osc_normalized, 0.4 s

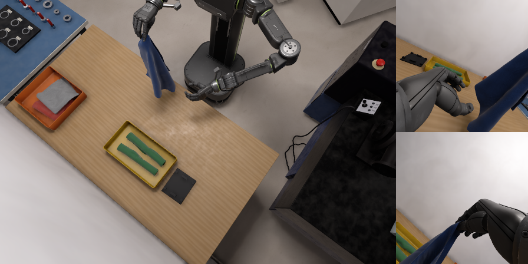R 619 -2 1305, 64 6 -77, 76 7 64, 0, tips 13 40 104, 19 45 106, 3 39 106, -11 38 102, -23 40 92. L 588 167 1010, 17 -93 -31, -98 -18 0, 36, tips 13 -15 104, 17 -63 105, 3 -64 105, -11 -64 102, -24 -66 92. Base. Camera 1012 503 2095, -24 -16 -96, -55 83 0

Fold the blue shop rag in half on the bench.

[0.000, 0.000, 0.000, 0.000, 0.000, 0.000, 1.00, 0.000, 0.000, 0.000, 0.000, 0.000, 0.000, 0.000, 0.000, 0.000, 0.000, 0.000, 0.000, 0.000, 0.000, 0.000, 0.000, 0.000, 0.000, 0.000, 0.000, 0.000, 0.09, 0.000, 0.000, 0.000, 0.000, 0.000, 0.000, 0.000, 0.000, 0.000, 0.000, 0.000, 0.000, 0.000, 0.000, 0.000, 0.000, 0.000, 0.000]
